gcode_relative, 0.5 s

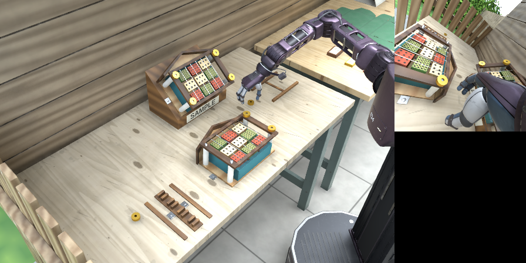R 488 -281 143, 0 0 -100, 96 29 0, 53, tips 13 6 105, 20 71 105, 4 72 105, -8 34 56, -18 33 50. Base. Camera 718 924 1076, -1 -74 -67, -100 2 0

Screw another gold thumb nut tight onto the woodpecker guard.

G91 G1 X-26.0 Y-104.8 Z-50.7 A-0.1 B0.1 C8.5 S50.3
M100 (thumb) 0.2 0.9 0.0
